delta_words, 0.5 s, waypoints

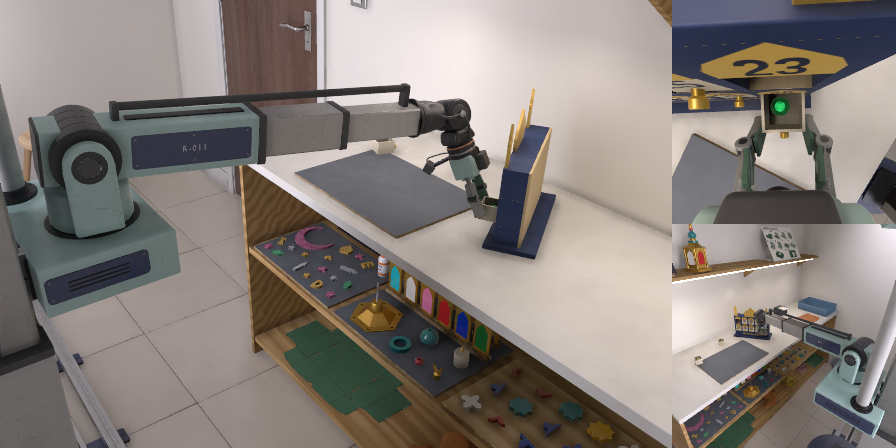R 341 717 1363, 38 91 -17, -41 0 -91, 45. Base. Camera 801, 0 49 87, 100 -1 0

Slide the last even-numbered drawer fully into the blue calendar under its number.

R right 16 near 7 tipaway 0 open 10 B500500500
